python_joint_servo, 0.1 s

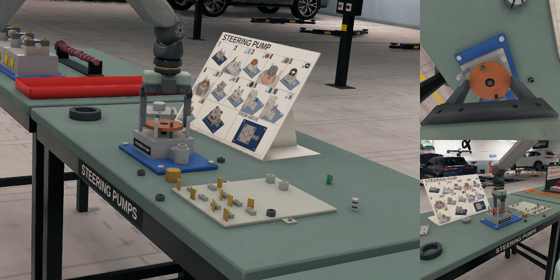R joints 12 32 21 101 -14 50 -56, 560 33 79, 0 0 -100, 95 -32 0, 92. Torso joints 516. Base. Camera -196 -1389 460, 51 82 -25, 86 -51 7
arm.servo_j([0.214, 0.550, 0.367, 1.756, -0.248, 0.878, -0.982])
arm.gripper.move(0.092)
torso.move(0.516)
base.move(0.000, 0.000, 0.000)

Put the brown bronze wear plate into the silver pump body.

arm.servo_j([0.213, 0.556, 0.365, 1.758, -0.250, 0.871, -0.981])
arm.gripper.move(0.082)
